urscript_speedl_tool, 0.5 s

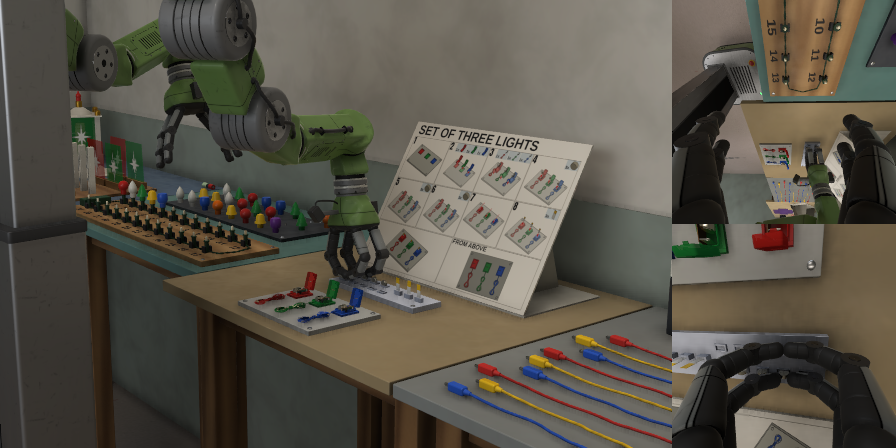R 38 475 1712, 7 99 -15, -60 17 78, 0, tips 18 -7 131, 18 7 131, -18 10 132, -18 -12 131. L -264 289 1929, 21 93 -31, 82 0 57, 126, tips 18 74 147, 18 -74 147, -18 -74 147, -18 74 147. Base. Camera 489, 0 21 98, 100 0 0

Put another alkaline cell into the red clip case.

speedl(in_tool([0.000, -0.002, -0.012, 0.00, 0.00, 0.00]), a=5) # right
rq_move(255) # right
set_thumb([0.000, -0.002, -0.002]) # right
set_index([0.000, 0.001, -0.003]) # right
set_middle([0.000, -0.010, -0.003]) # right
set_ring([0.000, 0.010, -0.002]) # right
speedl(in_tool([0.000, 0.000, 0.000, 0.00, 0.00, 0.00]), a=5) # left
rq_move(0) # left
set_thumb([0.000, 0.000, 0.000]) # left
set_index([0.000, 0.000, 0.000]) # left
set_middle([0.000, 0.000, 0.000]) # left
set_ring([0.000, 0.000, 0.000]) # left
set_base([0.000, 0.000, 0.000])
